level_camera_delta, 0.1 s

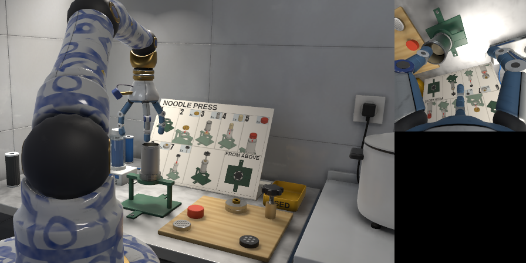R -147 219 1074, 1 100 -1, -28 1 96, 114, tips 0 -65 147, 56 32 147, -56 32 147. Base. Camera 1202, 1 19 98, 100 -4 0

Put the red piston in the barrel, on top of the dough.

R494500513500492500506t500497500i503502500m497501499 B500500500
